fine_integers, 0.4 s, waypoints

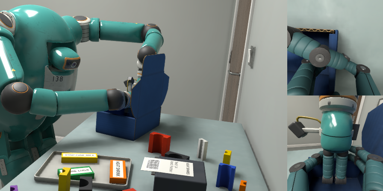R 440 105 87, -1 99 -17, 99 3 12, 55, tips 0 -33 145, 12 40 146, -12 38 146. L 440 103 27, 2 -7 -100, -3 100 -7, 3, tips 0 10 142, 12 -10 145, -12 -10 144. Base. Camera 1015 -1120 393, -41 89 -21, 89 44 9
44046,10521,8731,-12576,-14343,-12060,5510,0,-3309,14469,1151,3980,14612,-1152,3843,14629,44048,10342,2691,-425,31239,-1060,285,0,951,14239,1152,-1046,14474,-1151,-1041,14391,0,0,0

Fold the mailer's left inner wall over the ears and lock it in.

43904,7263,10576,-13861,-15241,-10802,6423,0,-4048,14535,1151,3966,14617,-1151,3971,14639,44060,10294,3119,-567,31321,-1041,0,0,-1353,12922,1151,842,13537,-1152,652,13623,5,-6,-3
